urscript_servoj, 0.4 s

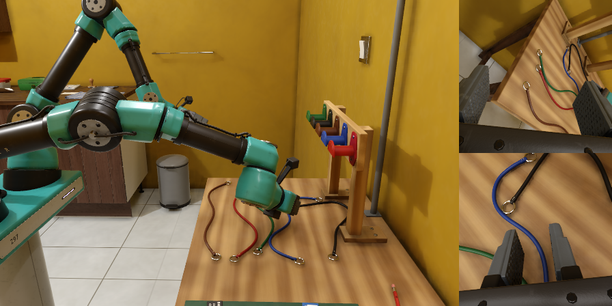R joints -4 70 46 42 38 95, 893 -64 60, 47 68 -56, 82 -57 0, 31. L joints 1 25 132 11 -42 -162, 595 301 169, 89 -2 -45, 30 -72 63, 94. Camera 816 -945 514, -9 94 -33, 100 9 -1
servoj([-0.0700, 1.2189, 0.8099, 0.7247, 0.6661, 1.6630]) # right
rq_move(170) # right
servoj([0.0119, 0.4438, 2.2970, 0.1867, -0.7333, -2.8352]) # left
rq_move(0) # left

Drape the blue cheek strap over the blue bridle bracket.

servoj([-0.0712, 1.2908, 0.7459, 0.7315, 0.6588, 1.6555]) # right
